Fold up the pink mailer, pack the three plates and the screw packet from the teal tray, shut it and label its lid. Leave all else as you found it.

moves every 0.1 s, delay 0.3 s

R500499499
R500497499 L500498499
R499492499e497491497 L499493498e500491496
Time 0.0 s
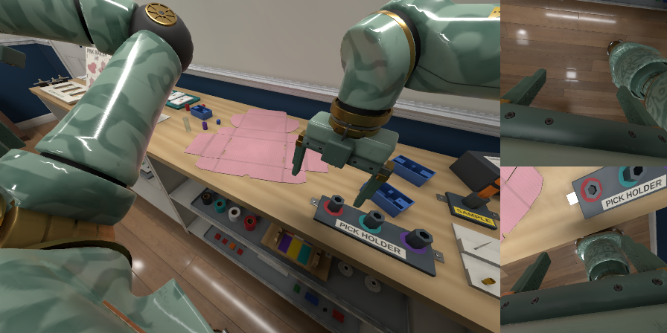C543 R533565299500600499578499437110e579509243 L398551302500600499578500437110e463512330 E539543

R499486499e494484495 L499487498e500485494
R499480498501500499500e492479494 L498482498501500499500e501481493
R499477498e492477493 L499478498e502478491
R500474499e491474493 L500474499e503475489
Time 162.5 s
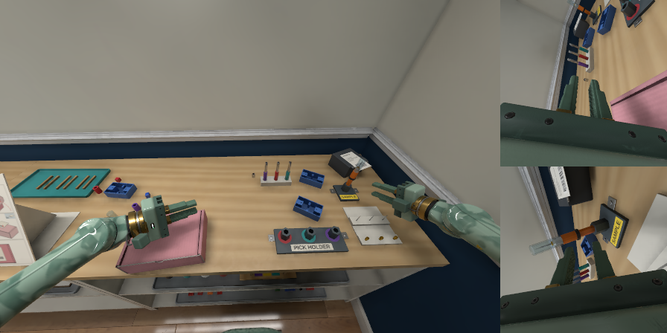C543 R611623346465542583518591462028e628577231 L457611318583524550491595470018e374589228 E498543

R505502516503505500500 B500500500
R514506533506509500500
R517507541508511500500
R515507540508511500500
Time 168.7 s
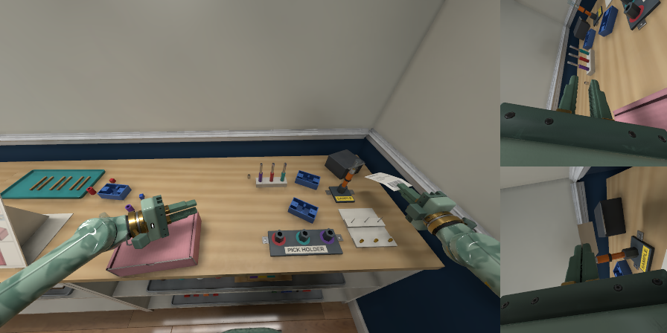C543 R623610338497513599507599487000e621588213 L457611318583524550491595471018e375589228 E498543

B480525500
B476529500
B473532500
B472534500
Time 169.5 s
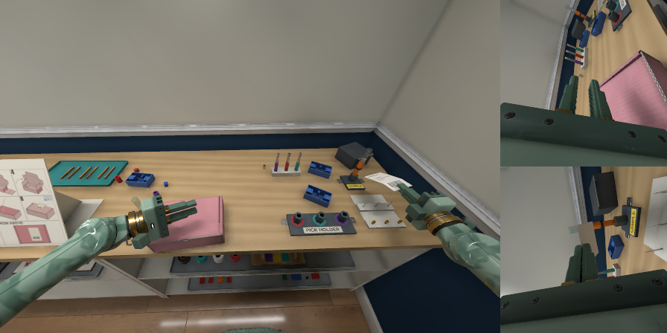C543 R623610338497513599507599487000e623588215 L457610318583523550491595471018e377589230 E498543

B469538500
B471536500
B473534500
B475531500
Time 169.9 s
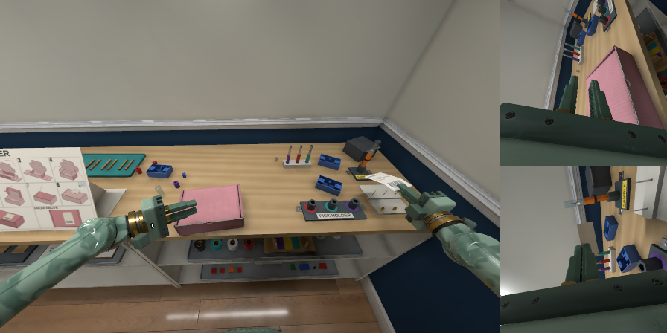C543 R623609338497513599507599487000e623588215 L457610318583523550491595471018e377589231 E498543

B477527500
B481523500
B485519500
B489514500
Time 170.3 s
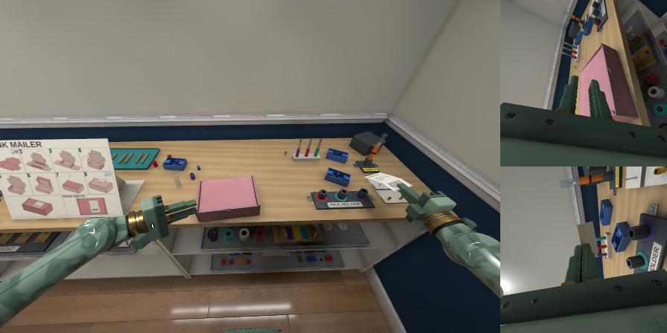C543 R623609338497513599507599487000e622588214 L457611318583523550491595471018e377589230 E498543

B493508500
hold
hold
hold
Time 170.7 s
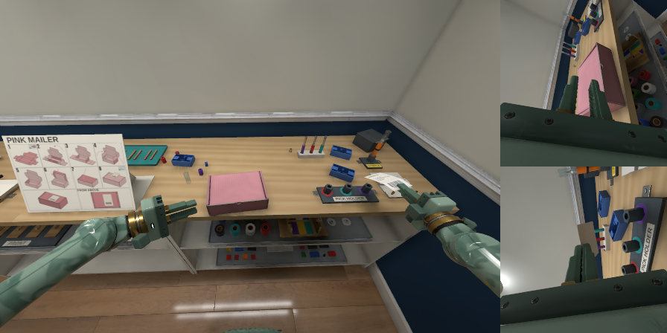C543 R623609338498513599507599487000e622588213 L457611318583523550491595471018e376589229 E498543

hold
hold
hold
hold
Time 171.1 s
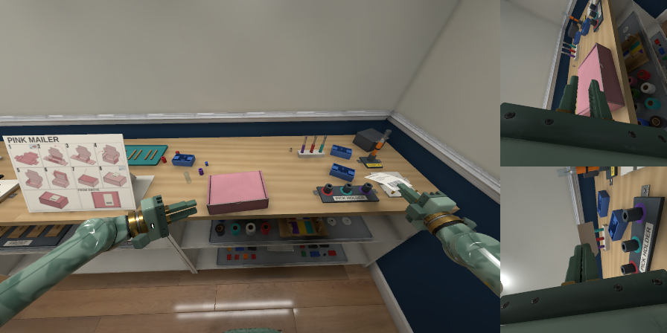C543 R623610338497513599507599487000e621588213 L457611318583523550491595471018e375589228 E498543

R475496507499496500500
R451492513499493500500
R442492514499492500500e523466532
R444494513498492500500e513479533 L500500502499499500482
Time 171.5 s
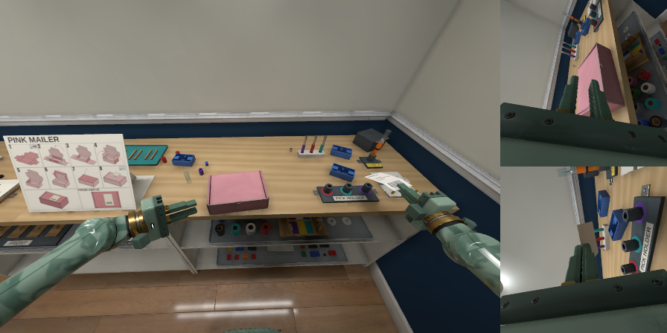C543 R622610338497513599507599487000e621588213 L457610318583523550491595471018e375589228 E498543

R451494511498494500500e507487530 L502498509492494497500
R457495509499495500500e502495526 L504496518486488494500
R461495508499495500500e499501522 L504496521484486494500
R466496507499496501500e497505518 L504496517486488494500
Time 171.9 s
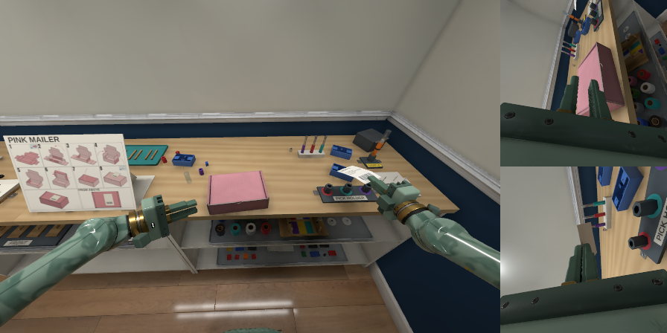C543 R597606345486516598508599486000e630575226 L457611319582524552492594468001e375589229 E498543

R471497505500497501500 L503495514488489494500
R473497504500497500500 L503497513488490495500
R472497504 L503498514487489495500
R462498506499498500500 L505499520483485493500
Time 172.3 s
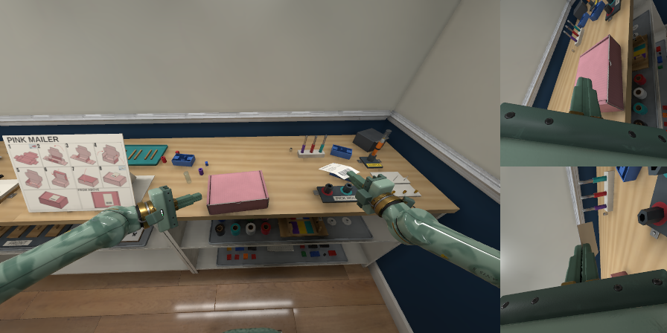C543 R581605348480517597509598485000e630575235 L459609327574529560508585448000e372582239 E498543

R450499508499498501500 L507499525478480492500
R444499508499498501500 L508498527476478491500
R443500506 L509498526476478490500
R443501504500500500500 L511500524475478490500
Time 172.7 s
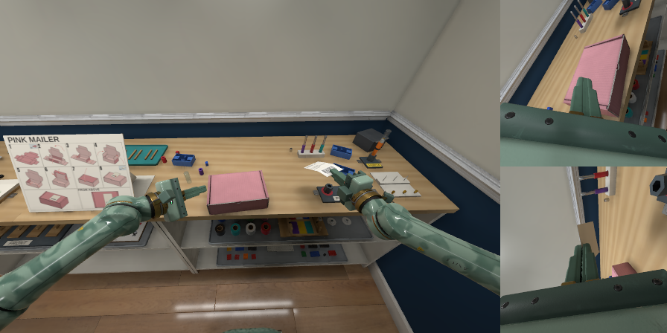C543 R566604351477517596509598484000e626580242 L461608335564538567528570434000e380593241 E498543

R443502503500502500500 L512501522475478490500
R444504502500503501500 L514501521475478490500
R445506500500504501500 L515502520475478490500
R446508498500507500500 L515502519475478490500
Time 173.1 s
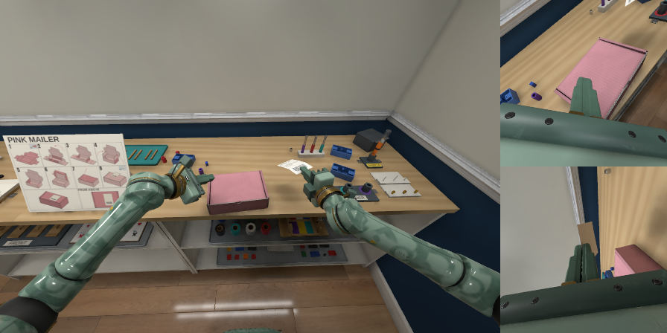C543 R543604353476518595509598484000e613593255 L465608345550552569556542428000e397603253 E498543

R446510496501509500500 L516502518475479490500e540490533
R447512493501510501500 L517503517476479491500
R449514490501512501500 L518504516476478491500
R451517487501515500500 L520504515475478490500
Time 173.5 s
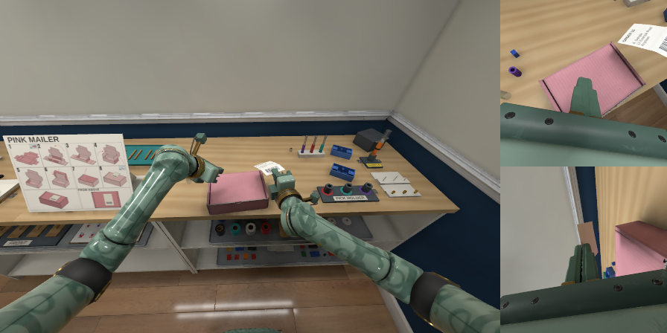C543 R516608353485518597507598483000e589606262 L472609356536572559584501446000e413602268 E498543

R454517485502516500500 L521504514475478490500
R469510489502510501500 L521504514476478490500
R489503495 L521504512477480491500
L516502507485487495500
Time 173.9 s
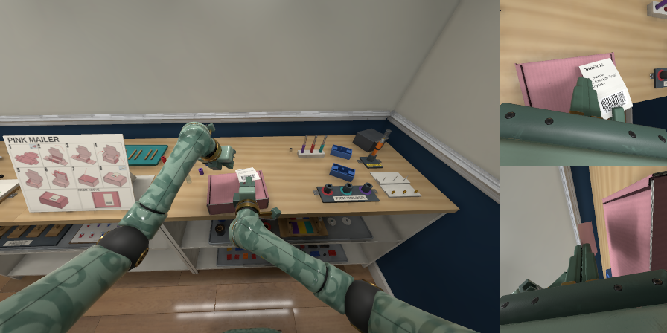C543 R494615349505516599503599483000e558614260 L480611363532586539595473481000e431595282 E498543

R501499500500500500500 L506500502495495498500
hold
hold
hold
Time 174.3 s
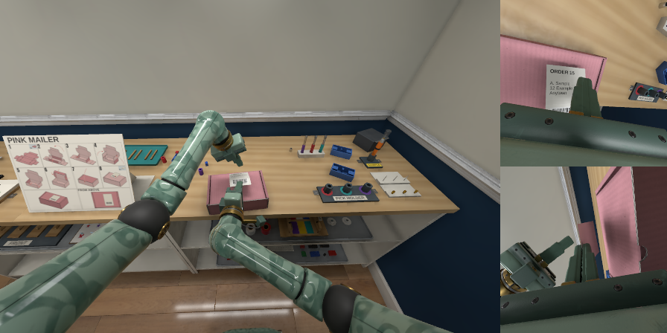C543 R488617347511515598501599485000e546614258 L488612367534591523592463512000e443583290 E498543

L501500500
R501499500
hold
hold
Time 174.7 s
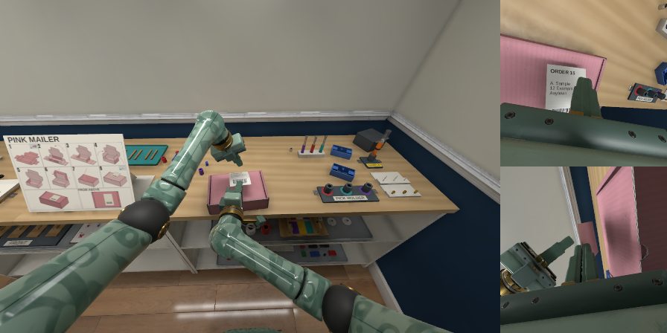C543 R488616347511515598501599485000e546614258 L487612368534591523592462513000e443583291 E498543

R503514502 L500509499
R505528503500499500500 L499519498500499500500
R504530501 L499524498
R502523499 L499523498
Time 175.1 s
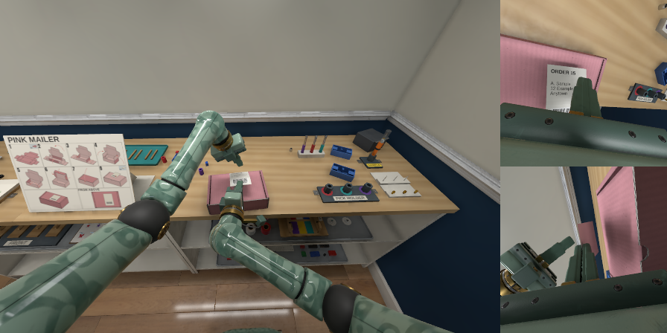C543 R489617347511515598501599485000e546614258 L488613368534591523592462513000e443583291 E498543

R500513498 L499523497
L500522498
L500521499
L500518499
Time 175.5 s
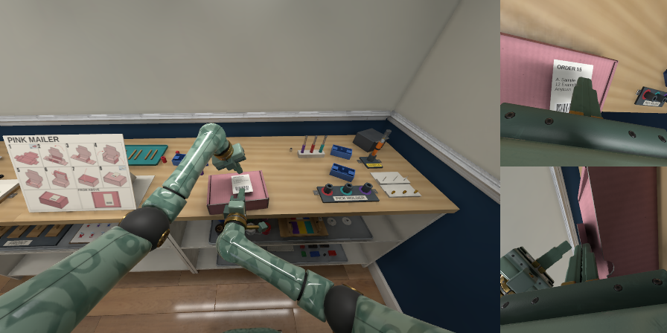C543 R490629347510515598501599485000e548614258 L487623367534591523592462514000e443587288 E498543

L500510500
L500503500
hold
hold
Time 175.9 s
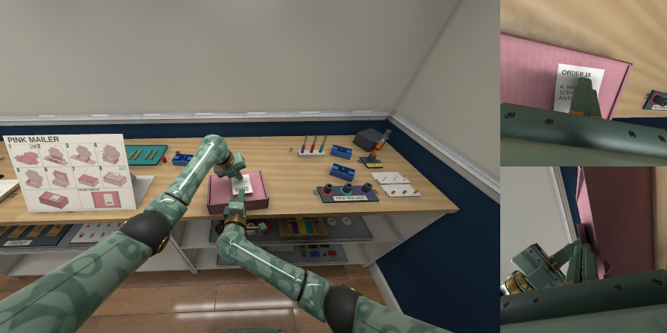C543 R490629347510515598501599485000e548614258 L487632366534591523592462514000e443589287 E498543

hold
hold
hold
R499500499
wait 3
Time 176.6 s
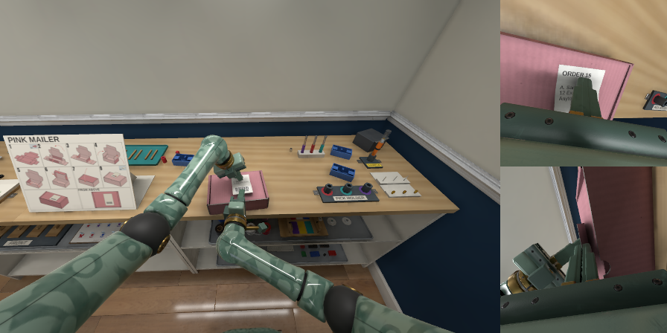C543 R490629347510515598501599485000e548614258 L487632366534591523592462514000e443589287 E498543

R499496500
R499493500500500500515 L500502500
R499493499
R500494496
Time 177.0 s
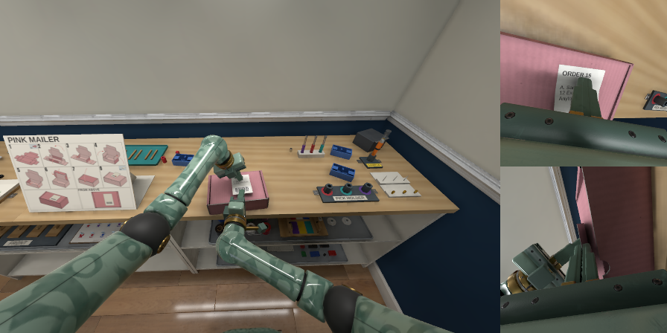C543 R490629347510515598501599485000e547614258 L487632366534591523592462514000e443589287 E498543

R502496487
R505497477
R511497475
R520496479e523507485
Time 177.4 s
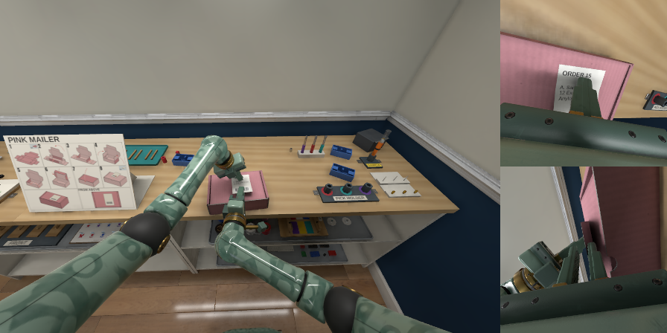C543 R490626346510515598501599485015e548615258 L487632367534591523592462513000e443589287 E498543

R535495487e535505488
R546495493e544502489 L500500499
R552494495e548498490 L501493498
R553494494e550495490 L501486494
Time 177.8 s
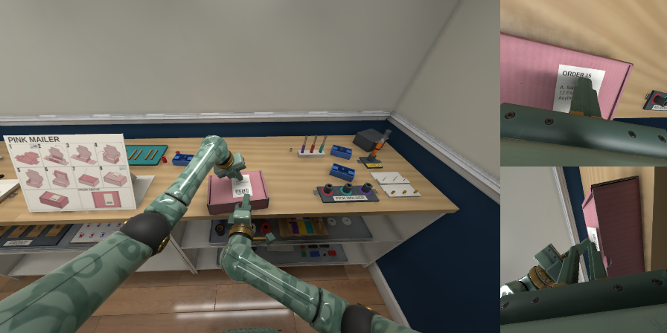C543 R497625337510515598501599484015e554618250 L487632367534591523592462513000e443589287 E498543

R552494494 L502488483
R549494495 L503497473
R530495497 L503508480
R510498499 L501514493500500500500
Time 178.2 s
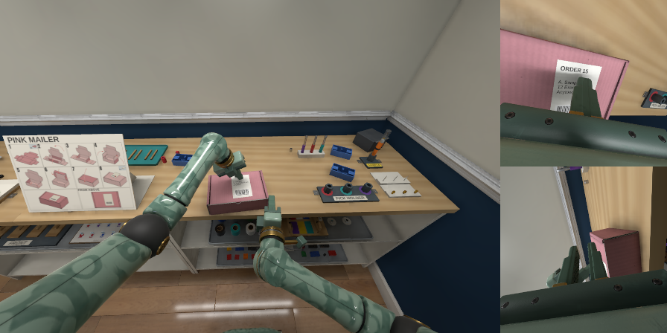C543 R519623334510516598501599484015e575617246 L487628364534591523592462514000e442590286 E498543

L499511500
R499500500500500500535 L500503500
L501492497
R500500500 L501485493
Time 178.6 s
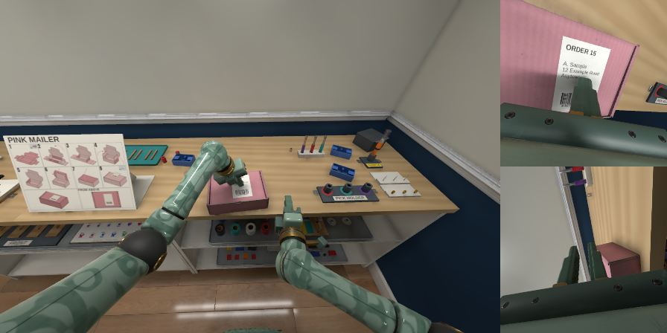C543 R530621333510515598501599485015e588614243 L488632358534591524592462514000e441596281 E498543

L502488481
L504497471
L503508478
L502515492
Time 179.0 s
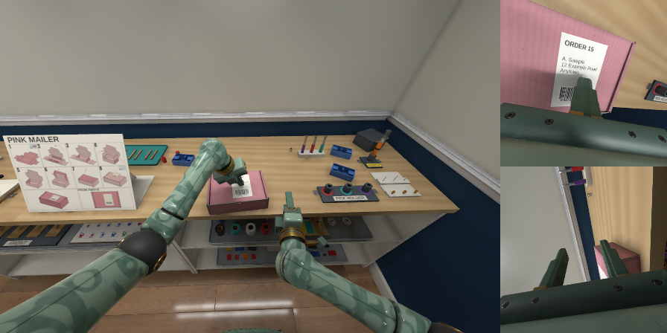C543 R530621333510515598501599485050e588614243 L489628356534591524592462514000e440597280 E498543

L501512499
L500500498501500499519
L496478491508498497500
L491459483517495494539
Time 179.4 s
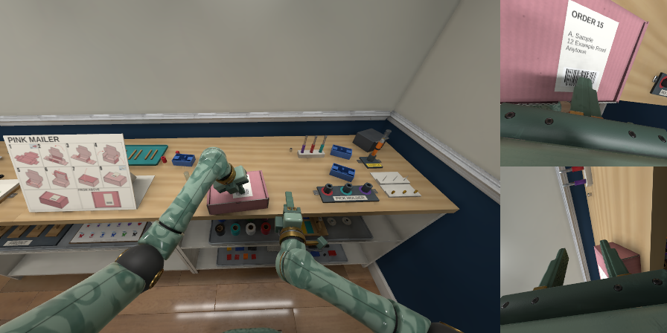C543 R530621333510515598501599485050e588614243 L490632349534591524592463514000e439602274 E498543

L488452476525493490500
L487455473527493488500
L492471481518496492500
hold
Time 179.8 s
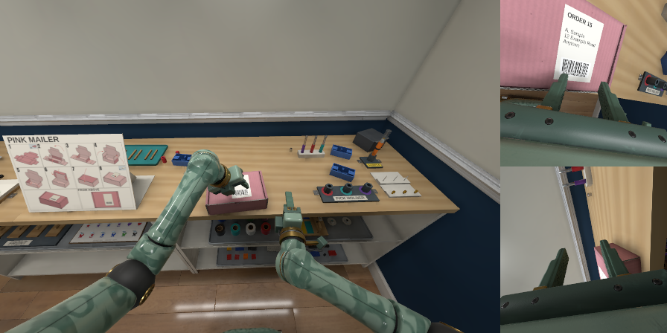C543 R530621333510515598501599485050e588614243 L488620344538583541588454511050e435607268 E498543

hold
L500500500
L500502501498500501473
L505518511489503505500
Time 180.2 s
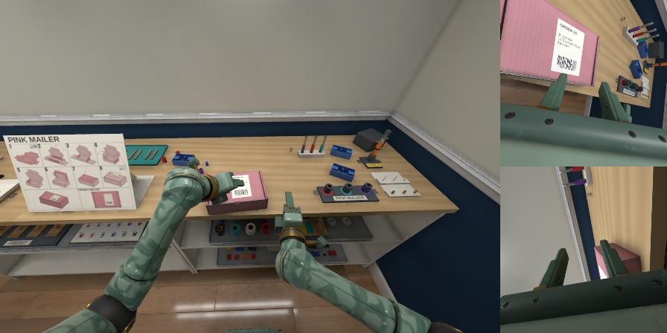C543 R530621333510515598501599485050e588614243 L485611337542569559583445504050e428614255 E498543

L510534522479507509460
L510539525475508510477
L508536521477507510500
L505529511486504506500
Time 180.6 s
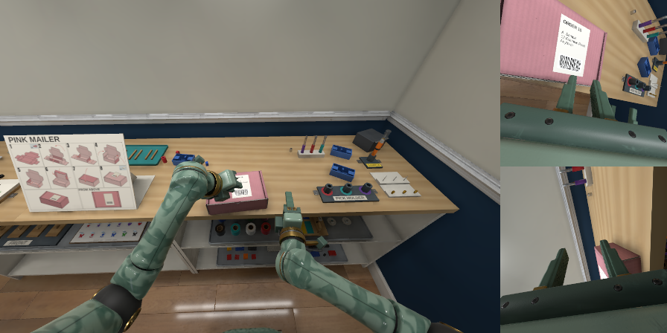C543 R530621333510515598501599485050e588614243 L486617341540577549586450507010e430612260 E498543

L501520503
L499511500
L499504500500500500500
R500500500
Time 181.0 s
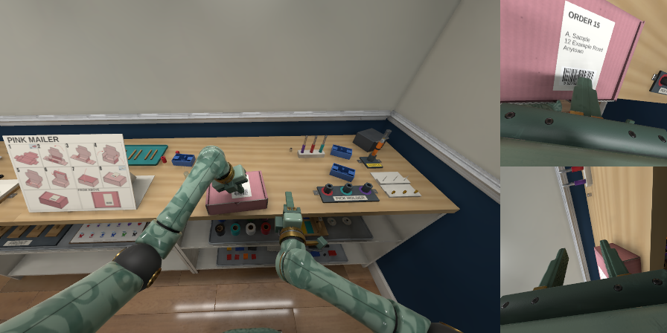C543 R530621333510515598501599484050e587614243 L489631348534591523592462512000e438602275 E498543

hold
hold
L500493501
L499487506
L498489519
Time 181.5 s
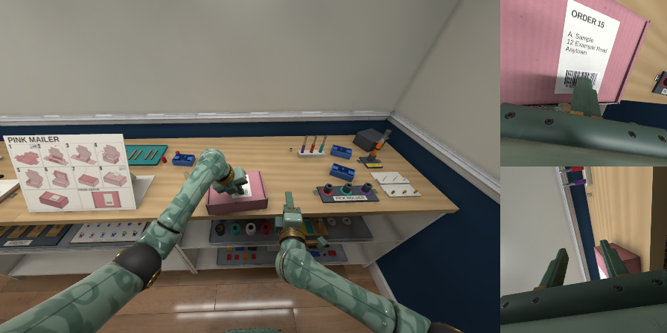C543 R530621333510515598501599485050e588614243 L489633349534591523592462512000e438602275 E498543

L497497528
L497506521
L499512507
L500509500
